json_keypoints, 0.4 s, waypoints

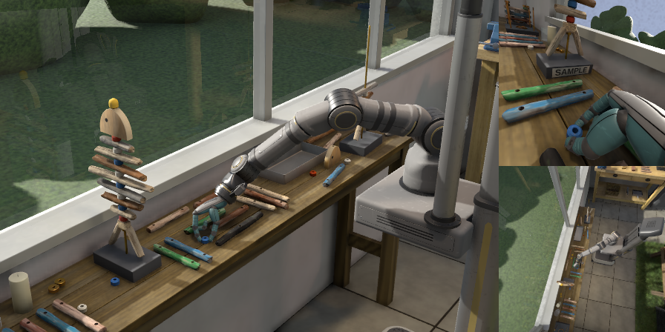R 460 469 13, -32 42 -85, 80 60 0, 9, tips 13 22 104, 13 51 105, 5 37 58. Base. Camera -636 1607 957, 58 -70 -42, -77 -64 0
{"arm": {"points": [498.5, 418.1, 115.0, 448.5, 460.0, 13.3, 471.7, 477.4, 13.2], "thumb": [12.9, 22.4, 104.1], "index": [13.0, 50.8, 105.3], "middle": [5.5, 37.2, 58.1]}, "base": [0.0, 0.0, 0.000]}

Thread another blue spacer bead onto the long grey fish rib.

{"arm": {"points": [497.2, 402.1, 160.5, 451.5, 447.2, 58.6, 467.7, 459.0, 58.5], "thumb": [13.8, 35.0, 101.2], "index": [15.0, 39.3, 101.0], "middle": [5.5, 37.2, 54.9]}}
